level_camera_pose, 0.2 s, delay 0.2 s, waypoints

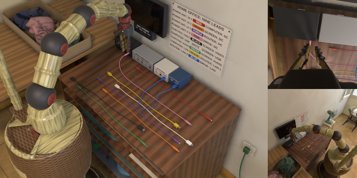R -78 1273 1624, 0 100 0, 79 0 -62, 19. Base. Camera 2063, -2 71 70, 100 2 0
R481818656500600500579500438019 B500500500

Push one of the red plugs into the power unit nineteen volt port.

R487816648500600499598500481044 B500501500
